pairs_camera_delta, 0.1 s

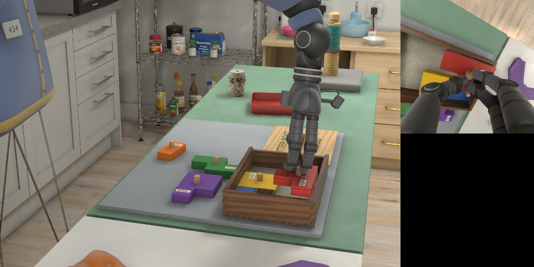R 206 64 1369, -11 98 14, 4 14 -99, 0, tips 0 -9 176, 15 19 178, -15 5 176. Camera 643, 0 -94 -34

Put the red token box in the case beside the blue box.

position x=-1 y=+13 z=+5 rotation rx=+0.0 ry=+0.0 rz=-0.1 grip=+1 thumb thumb_x=+0 thumb_y=+6 thumb_z=-3 index index_x=+0 index_y=-7 index_z=-2 middle middle_x=+0 middle_y=-1 middle_z=+0
